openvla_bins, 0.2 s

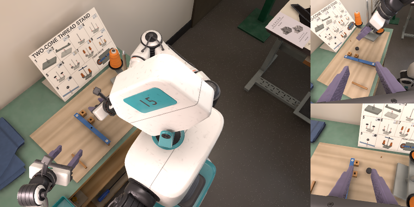R -261 6 1268, -51 -1 86, 65 -66 37, 48. L -319 179 1072, 14 -33 93, 98 19 -8, 70. Base. Camera 1334, 1 -48 -88

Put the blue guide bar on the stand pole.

121 157 150 132 125 134 95 128 128 128 128 128 128 139 128 128 128
